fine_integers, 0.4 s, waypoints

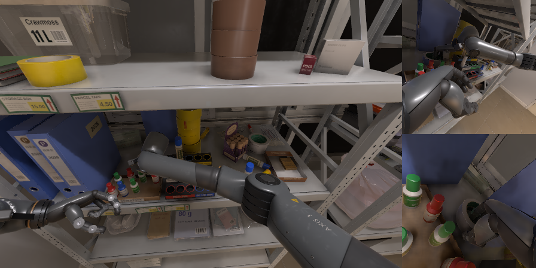R 596 251 1020, 0 0 -100, 81 58 0, 8, tips 17 35 123, 25 60 124, 6 58 124, -13 40 63. L 327 269 1103, -27 -82 -50, -95 31 0, 35, tips 17 -21 123, 26 -72 124, 6 -73 124, -13 -40 67. Base. Camera 138 5 1535, 81 4 -58, 5 -100 0
59620,25076,101997,-14333,-27950,-42,818,1679,3462,12290,2472,6024,12393,560,5835,12404,-1319,4036,6330,32715,26936,110335,12911,-17659,7392,3494,1703,-2107,12330,2586,-7234,12409,560,-7270,12432,-1310,-4026,6689,0,0,0

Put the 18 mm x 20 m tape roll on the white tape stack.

59610,25117,104328,-14325,-27940,-53,0,1970,5904,11275,2378,4911,11964,560,4545,11815,-1322,4087,5881,32706,26922,110342,12912,-17661,7391,3457,1710,-2098,12332,2629,-7234,12408,560,-7213,12426,-1312,-4026,6699,-59,0,-2
